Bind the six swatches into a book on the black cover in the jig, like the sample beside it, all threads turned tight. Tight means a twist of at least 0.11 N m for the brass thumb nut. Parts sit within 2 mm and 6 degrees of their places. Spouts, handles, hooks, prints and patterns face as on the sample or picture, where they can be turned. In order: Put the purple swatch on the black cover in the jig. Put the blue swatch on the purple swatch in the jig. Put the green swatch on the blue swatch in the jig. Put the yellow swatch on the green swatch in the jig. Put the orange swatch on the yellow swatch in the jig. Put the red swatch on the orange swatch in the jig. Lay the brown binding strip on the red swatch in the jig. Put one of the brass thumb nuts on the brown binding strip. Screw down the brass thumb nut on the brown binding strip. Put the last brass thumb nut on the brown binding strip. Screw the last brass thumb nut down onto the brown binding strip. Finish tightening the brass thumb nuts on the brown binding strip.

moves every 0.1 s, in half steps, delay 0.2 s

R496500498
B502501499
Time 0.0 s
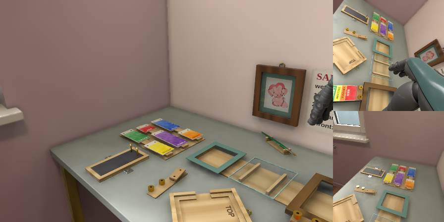C520 R574548346500600499461501592096t515488623i521606624m504606625r487607622l472604602e595428285

B507505498
B516510495
B525516493
B533521491
B539525489
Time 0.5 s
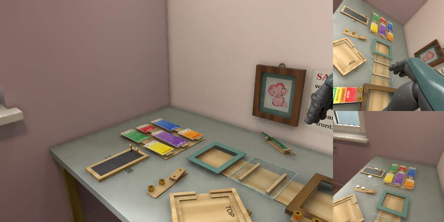C520 R572547347500600499462500593096t515488623i521606624m504606625r487607622l472604602e593429286

B545528487
B551532485
B555535484
B559537482
B561538482
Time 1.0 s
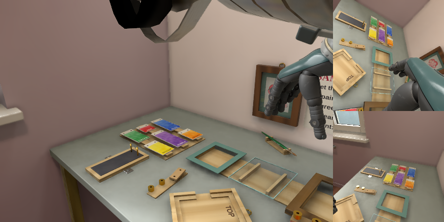C520 R555548360500600499466501594096t515488623i521606624m504606625r487607622l472604602e575429296

B563539481
B563539482
B563539482
B561538482
B558536483
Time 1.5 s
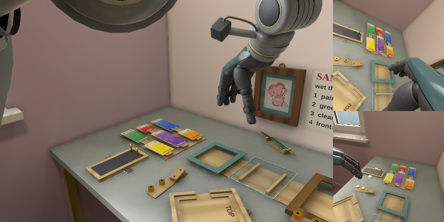C520 R533548379500600499472501596096t515488623i521606624m504606625r487607622l472604602e549429313

B554533484
B549531486
B543527487
B536523489
B529519491
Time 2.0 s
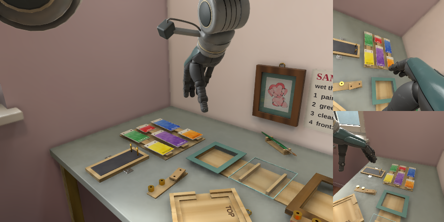C520 R514548397500600499478501598096t515488623i521606624m504606625r487607622l472604602e527429331

B522514493
B514509496
hold
hold
hold
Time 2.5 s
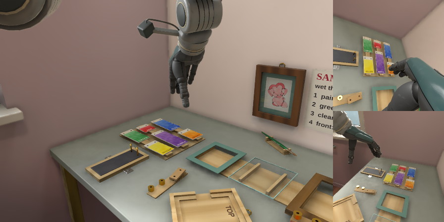C520 R506548405500600499480501598096t515488623i521606624m504606625r487607622l472604602e516429340

hold
hold
hold
R496506500e506512496
R496518498e506524496
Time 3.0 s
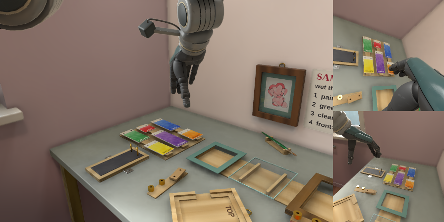C520 R507548404500600499480501598096t515488623i521606624m504606625r487607622l472604602e516429340

R496536498e507540499
R496548498e504548506
R496550498e504552506
R496544498e504550495
R495530497e507542486
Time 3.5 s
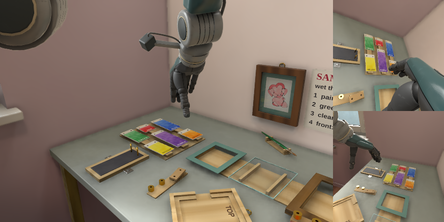C520 R507555404500600499480501598096t515488623i521606624m504606625r487607622l472604602e516435341

hold
hold
hold
hold
hold
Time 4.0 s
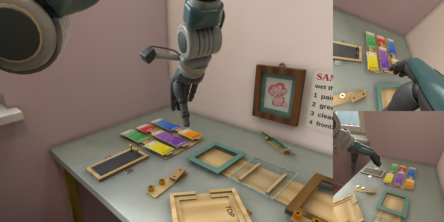C520 R507560404500600499480501598096t515488623i521606624m504606625r487607622l472604602e516441340

hold
Ri498500500m500487500r500495501
Ri496500500m500461491r500472499l501485506
Ri495500500m501444468r501440477l505454502
Rm502454454r502442452l507437477
Ri498500500m502477460r505467448l506453454
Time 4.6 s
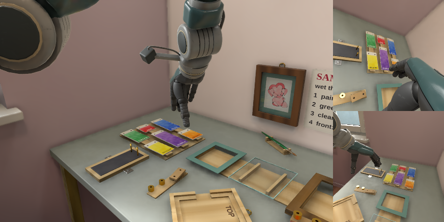C520 R507560404500600499480501598095t515488623i519606624m504589624r487597623l472601604e516441340

Rm501494479r502492471l504482458
Rr500500489
Rl501500496
Rr500500497l501501497
R496500500501498498500r500500498l501500498
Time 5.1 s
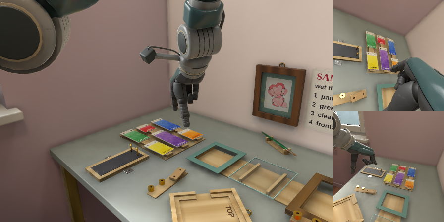C520 R507560404500600499480501598072t515488623i516605624m506543575r490540569l478539562e516441340

R495500502503496499500
R493500505505490498500
R492500507509486495500
R491498509510482494500
R487498514511478492500
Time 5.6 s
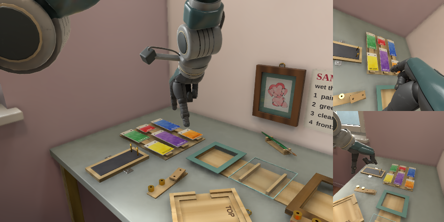C520 R506560405501600501477499597072t515488623i515605624m506543575r490540566l479539560e517442339

R483498516515472492500
R480498517519468489500
R480496519521464488500
R475494519522460486500
R470494521525456485500e520524501
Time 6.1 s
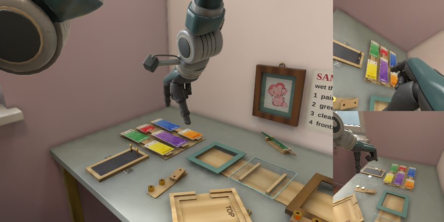C520 R504560409506599513456491590072t515488623i515605624m506543575r490540566l479539560e520446337

R465492521529452485500e524530496
R464492520532448484500e524534496
R461492516534446481500e521532499
R456490517536444480500e521534502
R452488512540440482500e521536502
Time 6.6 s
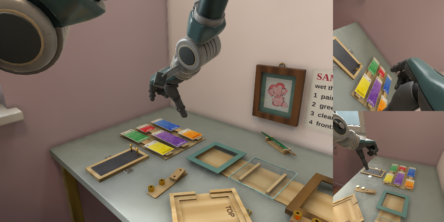C520 R497558416508592539424481562072t515488623i515606624m506543575r490540566l479539560e525452336

R449490509541436480500e523538502
R445492502544436479500e522542504
R445492498546434478500e522544504
R444494492549432477500e520544505
R444498486549430477500e519546507
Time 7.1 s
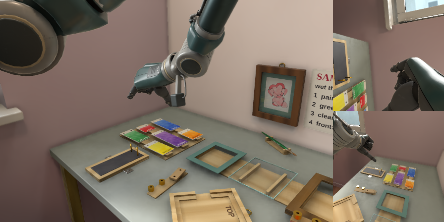C520 R485555420493572569401484507072t515488623i515606624m506543575r490540566l479539560e530461336

R445502480552428476500e517548511
R450508475552426476500e517546511
R453514473553426474500e515550514
R459520471553426474500e514550516
R466524470553426474500e513550515
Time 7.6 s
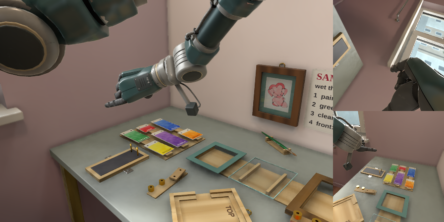C520 R470553417457543579417514447072t515488623i515606624m506543575r490540566l479539560e535473338

R475530470552426472500e510548516
R483536472552426472500e506548523
R491542478550426471500e506546525
R499546484549426468500e503548526
R507548490547428467500
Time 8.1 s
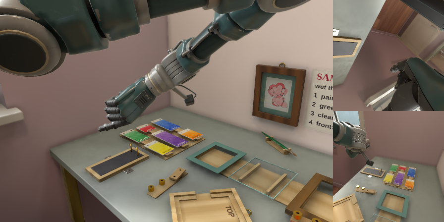C520 R461560409419526553470559425072t515488623i515606624m506543575r490540566l479539560e538485342

R515546501545432466500
R521546508543434463500
R526544519541436462500
R531542528539440461500
R535536537539444461500
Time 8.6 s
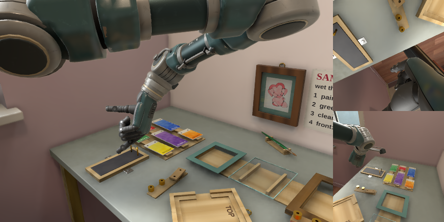C520 R464572406408538508531584456072t515488623i515606624m506543575r490540566l479539560e538496349

R537528543537446460500
R538520550533450460500e492526530
R537514556531454459500e490522533
R535506560529460459500e489518532
R533500561528464460500
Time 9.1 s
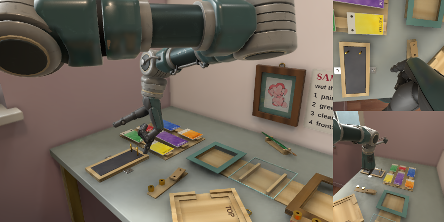C520 R474582415429568482567573508072t515488623i515606624m506543575r490540566l479539560e536505356

R531492560526468461500
R527486558525470463500
R525480554524474465500
R524478552520478468500
R521476548519482471500
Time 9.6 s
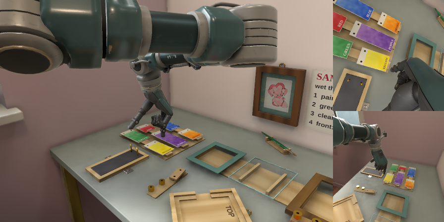C520 R484582431462591483578542546072t515488623i515606624m506543575r490540566l479539560e533510364

R517476544518486473500
R513476537514488476500
R509476531512490479500
R507478526511492483500
R506482519509494487500
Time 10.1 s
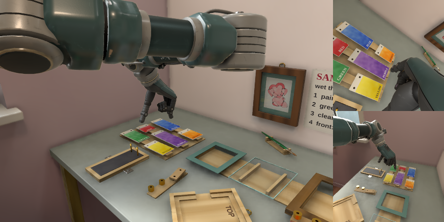C520 R491577444488599493577514563072t515488623i515606624m506543575r490540566l479539560e531513369

R505486513507496490500
R500490509505498494500
R498494504503498495500
hold
hold
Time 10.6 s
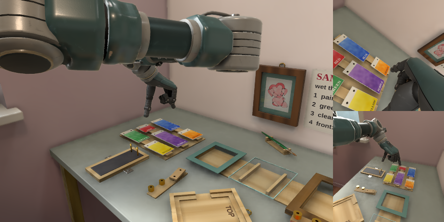C520 R493573450499600500574501567072t515488623i515606624m506543575r490540566l479539560e530513371

hold
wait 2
R498498495
R499498493
hold
hold
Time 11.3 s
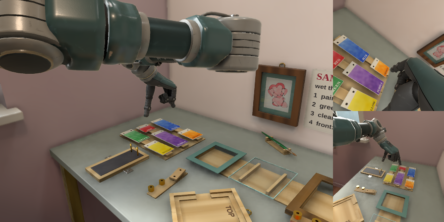C520 R493572450500600500574500567072t515488623i515606624m506543575r490540566l479539560e530513371

hold
R503508512t500504501i500496501
R508522529t500510501i500491501
R517544548t500511501i500488501
R521562562502502501500t500513500i500487500
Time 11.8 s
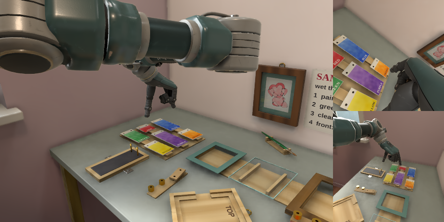C520 R494574451500600500574500567068t515490624i516603625m506543575r490540566l479539560e530514371

R522578560t500512500i500488500
R517584548t500506500i500494500
R510574529
R503556512t500511500i500489500m500500499r500500499l500501499
R502530501t500502500i500498500m500501500r500501500l500501500
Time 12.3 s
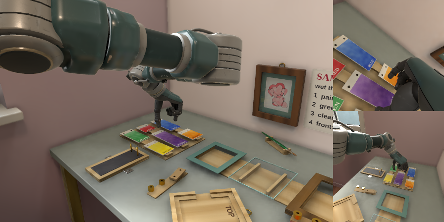C520 R499591465500600500574500567043t515507624i516586625m506543575r490540566l479539560e524521378

R498510499t500508500i500491500m500500499l500500499
Rt500498500i500504500m500500501r500500501l500500501
hold
R499498497
hold
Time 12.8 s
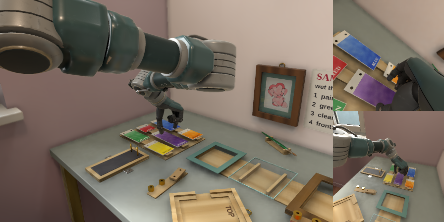C520 R499597466500600500574500567035t515512625i515580625m506544574r490540566l479539560e521525380

R499504497m500500499
R499516497
R497526496
R497526496500498500500
R499522497
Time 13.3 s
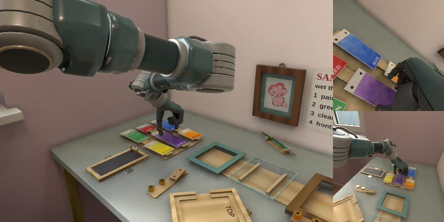C520 R499599466500600500574500567038t515510624i515583625m506544574r490540566l479539560e521525380

R499520497
R497516496
R497512496
R499506497
hold
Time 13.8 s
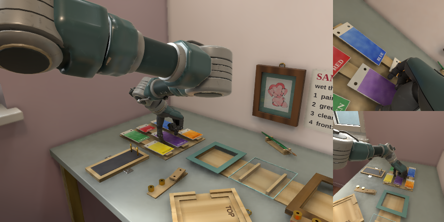C520 R499605466500600500574500568038t515510624i515583625m506544574r490540566l479539560e520528380

hold
Rt500502500i500497500
Rt500505500i500495500
Ri500495500
Rt499500500i500499500
Rt500501500i500499500r500500499l500500499
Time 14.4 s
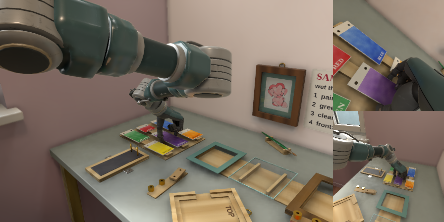C520 R499606466500600500574500568035t515512625i515581625m506544574r490540566l479539560e520528380

Rm500500499r500500498l500500498
Rm500500498
Ri500498500
R499500497
hold
R499490497500508500500r500500499
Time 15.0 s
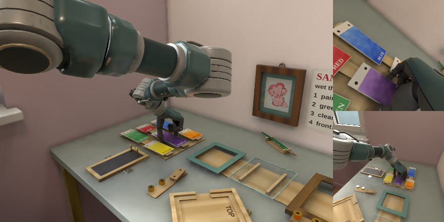C520 R499606466500600500574500568035t515512625i515581625m506544572r490540565l479539558e520528380

R499474497500524500500
R494454495500536500500
R487440489498540499500
R477436482498540499500
R468444471497540501500
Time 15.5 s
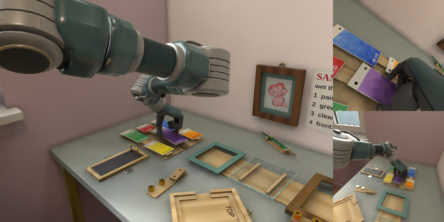C520 R499601465500600500582500557035t515512625i515581625m506544572r490540564l479539558e519528382

R458458459499540502500
R449474453498540499500
R444488450498540499500
R442496450498540499500e475506523
R443500448498540499500e478494527
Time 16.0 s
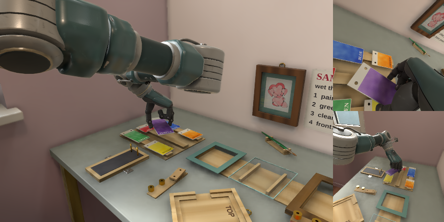C520 R491589458500600500597500524035t515512625i515581625m506544572r490540564l479539558e516528386

R445498449498540499500e477488529
R445498449497540501500e475490528
R443498448499542502500e475486528
R443500448500542500500e476478531
R445498449498540499500e476474531
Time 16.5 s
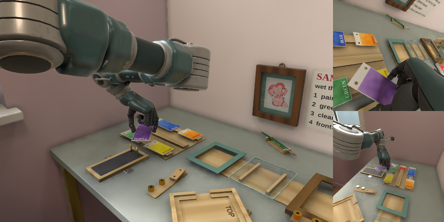C520 R477589446500600500599500489035t515512625i515581625m506544572r490540564l479539558e510527392

R444498450497540501500e475478528
R443500448497540501500e475488523
R443508448497540501500e475496519
R446516451497542501500e475496519
R455526460500542500500e475492519
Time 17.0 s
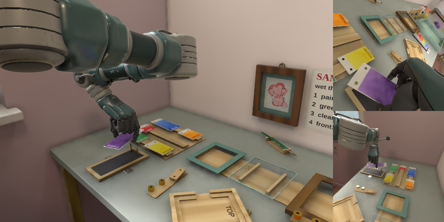C520 R463589434500600500589500455035t515512625i515581625m506544572r490540564l479539558e504522399

R469534472500540500500e481488515
R483528485499532502500e488490510
R495514493499518502500e496494505
hold
R499498497
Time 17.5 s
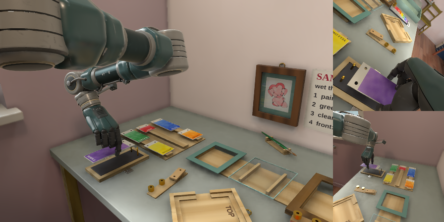C520 R454595425500600500570500428035t515512625i515581625m506544572r490540564l479539558e499520403

hold
R500500500
R507500508e498492504
R517502515500498500500e499480506
R522502519
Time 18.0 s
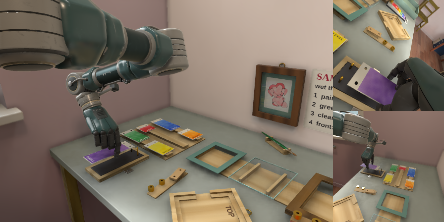C520 R454596425500600500568500426035t515512625i515581625m506544572r490540564l479539558e499520403

R522502519501498498500
R514502511
R505504504
R498506499
R499506497
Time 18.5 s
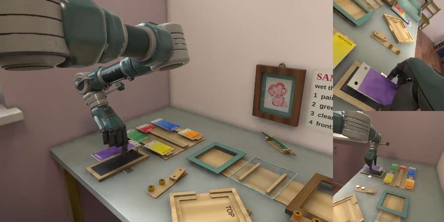C520 R459597430500600500569500427035t515512625i515581625m506544572r490540564l479539558e499517404

R499506497
R500506496
R499510497
R499514497
R496518498
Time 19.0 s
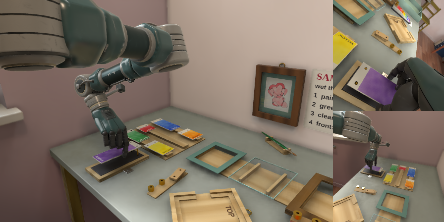C520 R459598430500600500569500427035t515512625i515581625m506544572r490540564l479539558e498518404

R497518496
R499516497
R499514497
R498510499
hold
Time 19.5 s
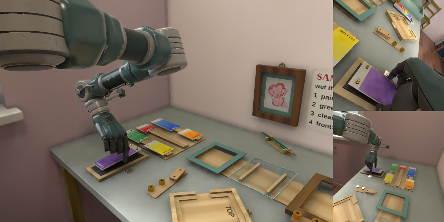C520 R459603430500600500569500427035t515512625i515581625m506544572r490540564l479539558e497520404

hold
R499498497
hold
Rt500501500i500499500
Rt501500500i500500501
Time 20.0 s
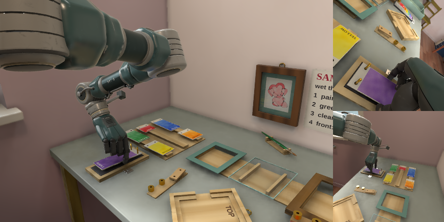C520 R459604430500600500569500428035t515512625i515581625m506544572r490540564l479539558e497521404

Rt500499500i500501500
Rt500498500i500502500
R499490497
R499472497i500502500
R501450503502492501500m500500501r500500501l500500501
